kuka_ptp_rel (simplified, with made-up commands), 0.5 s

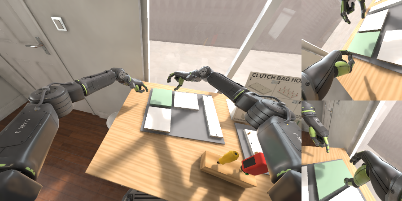R joints 71 32 -74 55 110 -38 -28, 680 -144 137, 9 37 -92, 80 52 29, 56, tips 15 11 125, 23 82 125, 6 82 125, -10 40 66, -21 39 59. L joints 80 21 -94 53 101 -42 -22, 649 81 84, -1 -1 -100, -67 74 0, 0, tips 33 -78 95, 29 -110 121, 5 -40 64, -10 -37 59, -22 -37 55. Torso joints 441. Base. Head 0 47. Camera 105 -1 609, 68 0 -74, 0 -100 0

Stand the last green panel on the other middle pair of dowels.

R: PTP_REL {A1 -5.70, A2 -4.71, A3 5.82, A4 -11.88, A5 4.01, A6 -0.43, A7 -9.36}
R: GRIP(55.8)
L: PTP_REL {A1 -3.83, A2 -8.14, A3 5.84, A4 -15.80, A5 5.70, A6 -4.26, A7 -16.96}
